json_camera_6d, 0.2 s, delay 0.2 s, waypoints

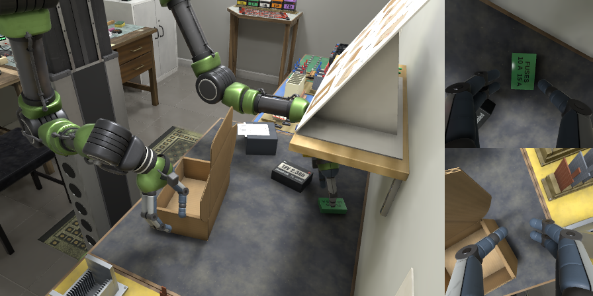R -115 163 745, 29 91 30, -65 42 -64, 36, tips 0 -27 145, 12 26 147, -12 26 146. L 315 131 950, 22 82 54, -7 56 -82, 63, tips 0 41 145, 12 -39 147, -12 -39 147. Base. Camera 691, 3 -82 -57
{"right": {"position": [-0.115, 0.163, 0.745], "rotation": [0.708, 0.014, -0.706, -0.646, 0.419, -0.639], "gripper": 0.036, "thumb": [0.000, -0.027, 0.145], "index": [0.012, 0.026, 0.147], "middle": [-0.012, 0.026, 0.146]}, "left": {"position": [0.315, 0.131, 0.950], "rotation": [0.973, -0.140, -0.182, -0.073, 0.562, -0.824], "gripper": 0.063, "thumb": [0.000, 0.041, 0.145], "index": [0.012, -0.039, 0.147], "middle": [-0.012, -0.039, 0.147]}, "base": [0.000, 0.000, 0.000]}

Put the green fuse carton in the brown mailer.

{"right": {"position": [-0.115, 0.163, 0.746], "rotation": [0.705, 0.013, -0.709, -0.646, 0.423, -0.635], "gripper": 0.036, "thumb": [0.000, -0.027, 0.146], "index": [0.012, 0.026, 0.147], "middle": [-0.012, 0.025, 0.146]}, "left": {"position": [0.321, 0.138, 0.942], "rotation": [0.977, -0.139, -0.162, -0.056, 0.564, -0.824], "gripper": 0.063, "thumb": [0.000, 0.041, 0.145], "index": [0.012, -0.039, 0.147], "middle": [-0.012, -0.040, 0.147]}, "base": [0.000, 0.000, 0.000]}
